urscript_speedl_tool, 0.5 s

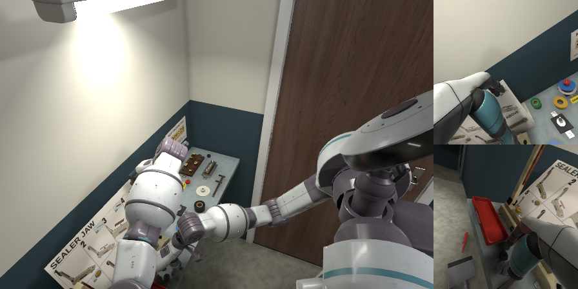R -185 998 475, 0 100 0, -94 0 -35, 19, tips 22 31 153, 23 85 155, 9 54 93. L -243 734 692, 0 100 0, 94 0 -34, 119, tips 21 13 152, 30 -130 154, 6 -130 154. Base. Camera 1884, 1 60 80, 100 -1 0

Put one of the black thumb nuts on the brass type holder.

speedl(in_tool([0.001, 0.002, 0.012, 0.00, 0.00, 0.00]), a=5) # right
rq_move(214) # right
set_thumb([0.000, 0.000, 0.000]) # right
set_index([0.000, 0.000, 0.000]) # right
set_middle([0.000, 0.000, 0.000]) # right
speedl(in_tool([0.000, 0.000, 0.000, 0.00, 0.00, 0.00]), a=5) # left
rq_move(0) # left
set_thumb([0.000, 0.000, 0.000]) # left
set_index([0.000, 0.000, 0.000]) # left
set_middle([0.000, 0.000, 0.000]) # left
set_base([0.000, 0.000, 0.000])
